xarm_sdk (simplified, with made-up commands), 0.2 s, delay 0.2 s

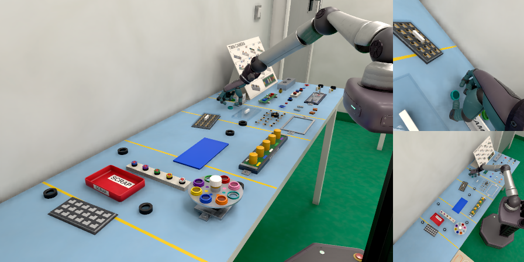R 538 -475 13, 4 0 -100, 100 0 4, 22, tips 17 21 106, 17 72 108, 7 44 74, -10 40 66, -22 39 60. Base. Camera 420 962 517, 18 -90 -41, -98 -19 0
arm.set_servo_cartesian([537.7, -474.7, 13.3, 178.0, 0.0, 90.3])
arm.set_gripper_position(198)
arm.move_thumb(16.9, 20.7, 106.2)
arm.move_index(16.7, 72.3, 107.7)
arm.move_middle(6.5, 43.9, 73.9)
arm.move_ring(-9.9, 40.4, 65.6)
arm.move_little(-21.5, 39.1, 59.6)
base.move(0.0, 0.0, 0.0)

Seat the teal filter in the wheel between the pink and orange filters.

arm.set_servo_cartesian([537.4, -474.8, 1.1, 177.9, 0.0, 90.2])
arm.move_thumb(16.8, 20.8, 106.2)
arm.move_index(16.5, 72.6, 107.7)
arm.move_middle(6.5, 44.0, 73.5)
arm.move_ring(-9.9, 40.4, 65.5)
arm.move_little(-21.3, 39.2, 59.6)
